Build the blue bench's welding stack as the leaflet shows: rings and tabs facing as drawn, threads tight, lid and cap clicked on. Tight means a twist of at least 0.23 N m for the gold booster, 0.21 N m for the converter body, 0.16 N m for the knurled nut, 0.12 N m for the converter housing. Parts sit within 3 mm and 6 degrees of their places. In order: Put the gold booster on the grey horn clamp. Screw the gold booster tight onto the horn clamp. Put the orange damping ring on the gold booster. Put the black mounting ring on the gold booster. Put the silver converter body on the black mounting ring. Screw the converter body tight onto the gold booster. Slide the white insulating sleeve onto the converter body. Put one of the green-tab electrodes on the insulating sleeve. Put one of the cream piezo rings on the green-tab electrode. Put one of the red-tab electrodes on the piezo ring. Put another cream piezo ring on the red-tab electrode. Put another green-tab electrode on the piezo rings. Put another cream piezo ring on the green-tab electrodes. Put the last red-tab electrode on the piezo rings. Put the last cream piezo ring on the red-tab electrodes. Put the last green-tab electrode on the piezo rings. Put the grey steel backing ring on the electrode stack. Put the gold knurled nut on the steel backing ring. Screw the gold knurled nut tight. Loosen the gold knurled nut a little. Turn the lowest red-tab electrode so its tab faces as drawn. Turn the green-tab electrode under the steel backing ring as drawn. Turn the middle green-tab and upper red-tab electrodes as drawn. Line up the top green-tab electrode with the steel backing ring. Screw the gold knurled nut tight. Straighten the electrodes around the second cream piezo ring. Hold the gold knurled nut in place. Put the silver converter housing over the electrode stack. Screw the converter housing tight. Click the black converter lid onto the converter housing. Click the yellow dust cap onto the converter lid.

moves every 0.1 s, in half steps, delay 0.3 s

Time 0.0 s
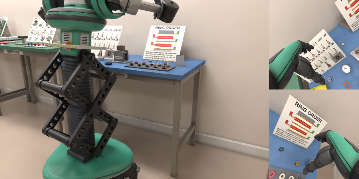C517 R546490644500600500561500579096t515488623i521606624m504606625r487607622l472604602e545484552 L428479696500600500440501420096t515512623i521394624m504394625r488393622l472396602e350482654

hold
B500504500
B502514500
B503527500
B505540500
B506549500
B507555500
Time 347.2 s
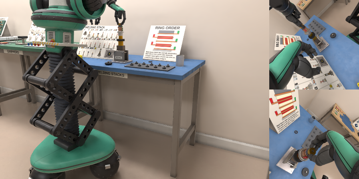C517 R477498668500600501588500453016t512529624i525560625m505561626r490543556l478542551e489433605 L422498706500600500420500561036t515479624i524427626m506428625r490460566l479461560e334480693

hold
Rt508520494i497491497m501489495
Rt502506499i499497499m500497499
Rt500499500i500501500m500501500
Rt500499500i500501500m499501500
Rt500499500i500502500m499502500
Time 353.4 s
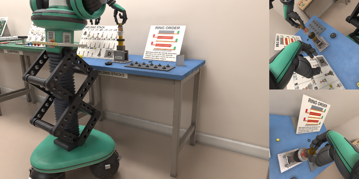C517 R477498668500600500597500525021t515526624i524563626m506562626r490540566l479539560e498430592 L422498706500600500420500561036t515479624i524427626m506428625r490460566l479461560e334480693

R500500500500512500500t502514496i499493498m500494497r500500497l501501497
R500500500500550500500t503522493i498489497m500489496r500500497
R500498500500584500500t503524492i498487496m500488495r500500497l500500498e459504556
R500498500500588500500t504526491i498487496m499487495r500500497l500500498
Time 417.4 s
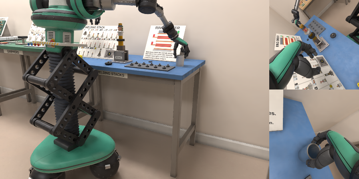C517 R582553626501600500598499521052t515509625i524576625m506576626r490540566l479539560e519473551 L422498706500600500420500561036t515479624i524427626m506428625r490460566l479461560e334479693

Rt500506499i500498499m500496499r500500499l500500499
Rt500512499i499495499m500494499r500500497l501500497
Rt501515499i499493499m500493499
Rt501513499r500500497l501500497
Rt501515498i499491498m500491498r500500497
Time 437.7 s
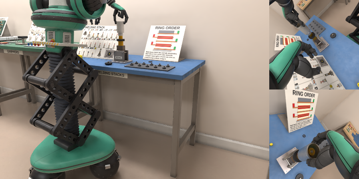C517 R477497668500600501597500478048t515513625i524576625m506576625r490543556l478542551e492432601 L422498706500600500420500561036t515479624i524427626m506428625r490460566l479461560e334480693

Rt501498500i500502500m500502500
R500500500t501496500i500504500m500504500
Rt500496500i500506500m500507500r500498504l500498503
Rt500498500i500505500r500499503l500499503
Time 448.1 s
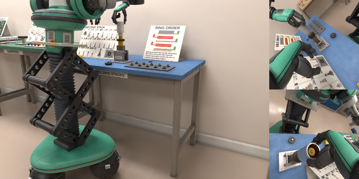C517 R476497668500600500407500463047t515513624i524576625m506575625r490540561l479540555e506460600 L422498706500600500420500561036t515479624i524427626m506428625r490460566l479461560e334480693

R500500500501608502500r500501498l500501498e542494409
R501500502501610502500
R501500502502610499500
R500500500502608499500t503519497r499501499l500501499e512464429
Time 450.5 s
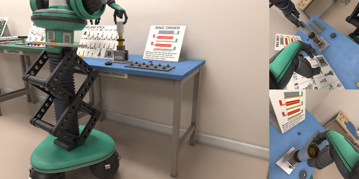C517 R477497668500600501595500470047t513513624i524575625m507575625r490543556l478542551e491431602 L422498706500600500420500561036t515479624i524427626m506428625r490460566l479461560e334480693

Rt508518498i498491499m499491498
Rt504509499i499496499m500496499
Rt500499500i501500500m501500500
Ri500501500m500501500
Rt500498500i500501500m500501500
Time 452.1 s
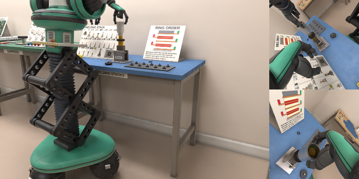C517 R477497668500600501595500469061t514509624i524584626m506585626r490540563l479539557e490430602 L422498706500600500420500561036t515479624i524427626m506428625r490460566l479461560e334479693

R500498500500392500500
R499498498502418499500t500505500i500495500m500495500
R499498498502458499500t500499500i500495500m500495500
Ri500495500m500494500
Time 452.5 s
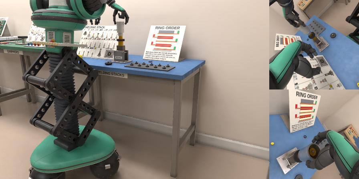C517 R477497669500600500600500510058t515510624i524583626m506583626r490540566l479539559e495429595 L422498706500600500420500561036t515479624i524427626m506428625r490460566l479461560e334479693

R499500503i500495500m500494500
Rt500502500i500499500m500499500
Rt500508500i500499500m500499499r500500499l500500499
Rt501513499i500497499m500497498r500500497l500500498
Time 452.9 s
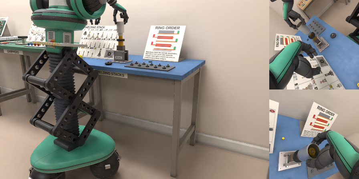C517 R477497668501600501589499546051t515511624i524577626m506577626r490540566l479539559e501430587 L422498706500600500420500561036t515479624i524427626m506428625r490460566l479461560e334479693

Rt501513499i499495499m500495498l501500497
Ri499494499m500494499r500500497
Rt501512499i499493499m500493499r500500497l501501497
R500498500500510500500t502515498i500491499m500491498r500500497
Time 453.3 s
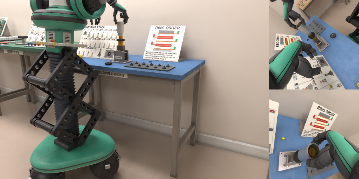C517 R477497668501600501589499546048t515513624i524576625m506576625r490540564l479539558e501430587 L422498706500600500420500561036t515479624i524427626m506428625r490460566l479461560e334479693

R502500499501550502500t502518498i500491499m500491498r500500497l500500498e472490535
R502500499500584500500m500491498r500500497l500500498
R499498498499588498500t505519498l500500498
R499498498500574500500t508519498r500501498l500501498
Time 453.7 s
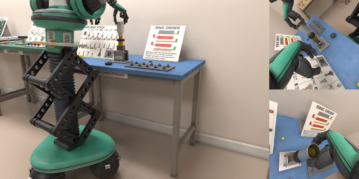C517 R477497668500600501594500534047t513513624i525575625m506576625r490540560l479540554e499430590 L422498706500600500420500561036t515479624i524427626m506428625r490460566l479461560e334479693

R501500497500558500500e472504535
R499500498500546500500t513518498i497491498m499489497r499501499l500501499
R499498503500528500500t515518497m499491497r499501499l500501499
hold
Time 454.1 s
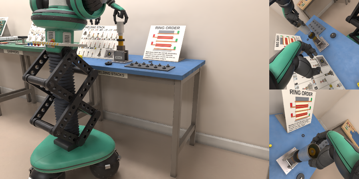C517 R477497668500600501599500485046t508515624i525575626m507576626r491541558l479540552e493430599 L422498706500600500420500561036t515479624i524427626m506428625r490460566l479461560e334479693

Rt517517498i498489498r500501499
hold
Rt512512499i499492499m500495499
Rt503504500i500498500m500498500
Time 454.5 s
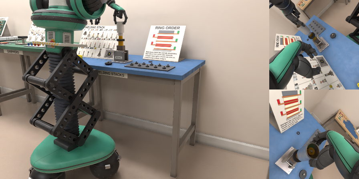C517 R477497667500600500595500470045t508515624i524576625m506574625r490542556l478541551e490430602 L422498706500600500420500561036t515479624i524427626m506428625r490460566l479461560e334479693

Rt499500500i500501500m500501500
Rt500499500i500501500m500501500
Rt501498500i500502500m500502500
Rt501498500i500502500m500502500
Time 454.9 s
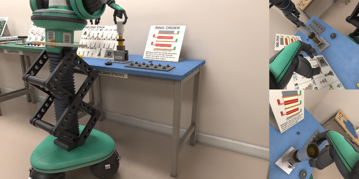C517 R477497667500600501595500470047t506514624i524577626m506575625r490542556l478541551e490430602 L422498706500600500420500561036t515479624i524427626m506428625r490460566l479461560e334479693

Rt503495500i500506500m500507500r500499502l500499501
Rt505495501i500506500m500509500r500499504l500499503
Rt506497501m500506500l501498504
Rm500502500r500499506l501499505
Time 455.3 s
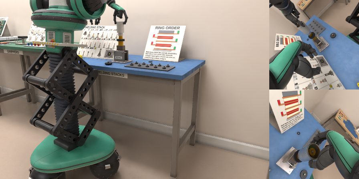C517 R477497668500600501595500469054t508511624i524580626m506580626r490542557l478541551e490430602 L422498706500600500420500561036t515479624i524427626m506428625r490460566l479461560e334479693

Rt503501500
Rr500499505l500500503
Rr500500502
Rr500500502l500500502
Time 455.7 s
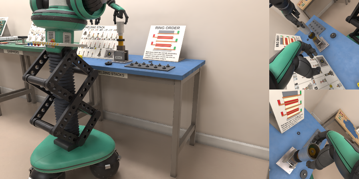C517 R477497668500600501595500469062t514508625i524584626m506586626r490540563l479539557e490430602 L422498706500600500420500561036t515479624i524427626m506428625r490460566l479461560e334479693

hold
R499496498
R499478498
R500462493t501497500i499504500m500503500
R503460473500498500500t501495500i499505500m500504500e504472470
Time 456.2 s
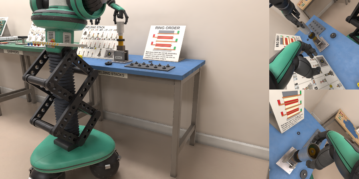C517 R477497668500600501595500469061t514509624i524584626m506586626r490540566l479539559e490430602 L422498706500600500420500561036t515479624i524427626m506428625r490460566l479461560e334479693

R500478447500492500500e505460453
R490524423500480500500i500502500e520470442
R478570414498468501500e532494452
R468604424498458501500e532516475
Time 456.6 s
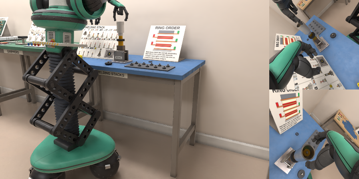C517 R477491665500600501596500470068t515505624i523588626m506589626r490540566l479539559e490427599 L422498706500600500420500561036t515479624i524427626m506428625r490460566l479461560e334479693

R460620442498450501500e531536501
R453630458500446500500e521548525
R452630468500444500500e509546539
R452632477500446500500
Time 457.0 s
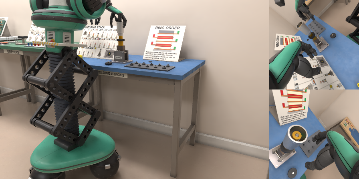C517 R471510648500600501600500500071t515504624i523590626m506589626r490540566l479539559e497427590 L422498706500600500420500561036t515479624i524427626m506428625r490460566l479461560e334479693

R453630483500448500500
R457628490500454500500e497588562
R464616493501464502500e517616541
R476588498501478502500e521612520
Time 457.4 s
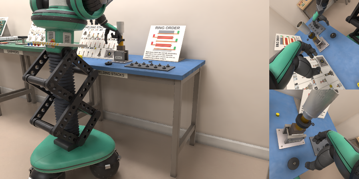C517 R461537642500600500593499538071t515504624i523590626m506589626r490540566l479539559e497438601 L422498706500600500420500561036t515479624i524427626m506428625r490460566l479461560e334480693

R488556500e517578506
R498526501502498499500e507542500
R500510500
hold
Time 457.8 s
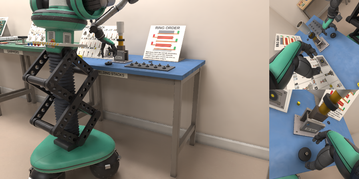C517 R455555641500600500584500554071t515504624i523590626m506589626r490540566l479539559e499455607 L422498706500600500420500561036t515479624i524427626m506428625r490460566l479461560e334480693

hold
R500508500t500504500i500498500m500497500
R500520500i500496500m500496500e506526499
R500534500e510550494
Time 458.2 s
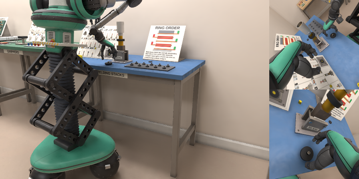C517 R455557641500600500584500554071t515504624i523590626m506589626r490540566l479539559e500461607 L422498706500600500420500561036t515479624i524427626m506428625r490460566l479461560e334479693

R502542499t500505500i500499500m500498500r500500499e511560491
R500536500t500501500i500499500e507550492
R500524500t500504500i500498500m500497500e505534493
R500510500t499502500i500499500e504514495
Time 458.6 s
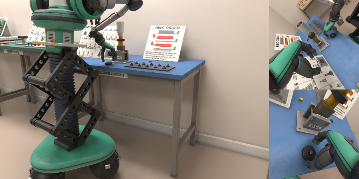C517 R455562642500600500584500554063t515508624i523586626m506586626r490540566l479539559e501466607 L422498706500600500420500561036t515479624i524427626m506428625r490460566l479461560e334480693

Rt499505500i500496500m501495500r500500501e503504498
Ri500496500m501495500
Rt500504500i500496500m500495500
Rt500504500i500495500m500494500
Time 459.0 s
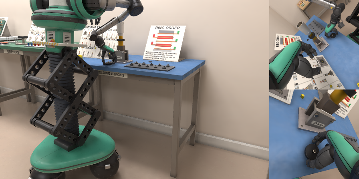C517 R455567641500600500584500554056t515512624i523584626m506582626r490540566l479539559e502473605 L422498706500600500420500561036t515479624i524427626m506428625r490460566l479461560e334480693

Rt500499500i500495500m500500499
Ri500495500
Rt500501500i500499500m500499500
Rt501510499i500497499m500494499r500500499l500500499
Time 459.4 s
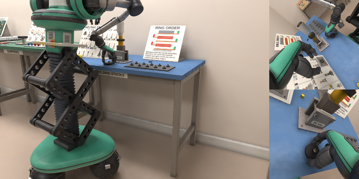C517 R456567641500600501584500554050t515513625i523578626m506578626r490540566l479539559e502473605 L422498706500600500420500561036t515479624i524427626m506428625r490460566l479461560e334479693

Rt502518498i500494499m500491499r500500497l501500497
Rt502522496i499491498m499490497
Ri499491499r500500497l501501497
Rt501521496i499489498m500488497r500500497
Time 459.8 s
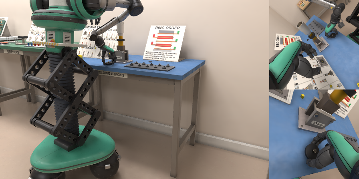C517 R455567641500600501584500554048t515514624i524577625m507577625r490540565l479539558e502473605 L422498706500600500420500561036t515479624i524427626m506428625r490460566l479461560e334480693

Rr500500497l500500498
Rr500500497l500500498
hold
R500498500r500501497l500501498
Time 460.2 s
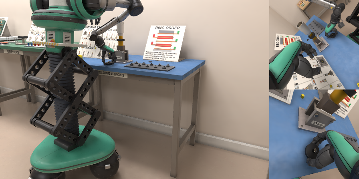C517 R455567641500600501584500554047t515515624i524576625m507577625r490540561l479540555e502473605 L422498706500600500420500561036t515479624i524427626m506428625r490460566l479461560e334480693

R500490500e505504493
R500478500e513504486
R499452498500498500500t500521496r499501498l500501499e519494477
R500424500e521472476
R500394504500492500500e521442472
